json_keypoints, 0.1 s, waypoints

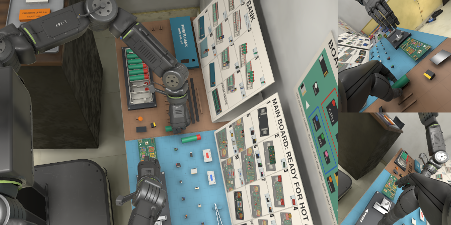R 409 -101 935, 0 0 -100, 9 100 0, 81, tips 13 -10 103, 18 89 104, 3 90 105, -11 90 102, -24 88 86. L 530 74 868, 1 0 -100, 2 100 0, 5, tips 13 -27 104, 13 -53 105, 5 -37 57, -8 -34 51, -17 -33 46. Base. Camera 417 -417 2140, 7 39 -92, 99 -16 1
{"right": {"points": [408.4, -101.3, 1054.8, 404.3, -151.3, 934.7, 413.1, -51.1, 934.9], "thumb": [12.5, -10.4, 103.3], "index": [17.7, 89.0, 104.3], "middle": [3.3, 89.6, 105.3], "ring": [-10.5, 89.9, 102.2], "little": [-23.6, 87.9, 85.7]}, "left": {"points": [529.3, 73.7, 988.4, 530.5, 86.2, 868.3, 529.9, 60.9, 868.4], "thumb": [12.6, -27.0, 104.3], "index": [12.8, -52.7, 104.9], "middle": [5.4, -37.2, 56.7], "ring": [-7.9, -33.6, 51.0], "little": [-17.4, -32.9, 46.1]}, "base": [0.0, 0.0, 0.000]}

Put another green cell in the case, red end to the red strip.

{"right": {"points": [408.6, -101.1, 1054.7, 403.6, -151.4, 934.9, 414.0, -51.4, 934.6], "index": [17.8, 89.0, 104.3]}, "left": {"points": [525.3, 80.2, 1028.4, 526.4, 90.0, 908.4, 526.0, 70.0, 908.4], "thumb": [13.8, -41.9, 99.4], "index": [14.8, -39.4, 100.3], "middle": [5.4, -37.2, 54.3], "ring": [-7.9, -33.6, 49.1], "little": [-17.3, -32.9, 44.9]}, "base": [0.1, 0.0, 0.000]}
